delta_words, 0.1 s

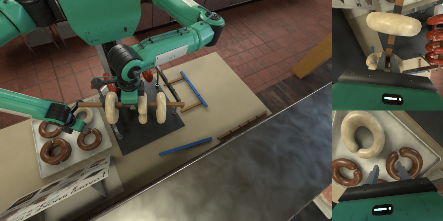R -381 796 305, -1 100 9, 96 4 -28, 50. L -86 525 307, -1 100 -1, -6 1 100, 13. Base. Camera 864, 6 88 48, 100 -7 0

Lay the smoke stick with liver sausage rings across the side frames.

R right 4 up 11 away 41 tipaway 10 cw 2 tipright 1 L up 2 tipaway 0 close 13 B500500500
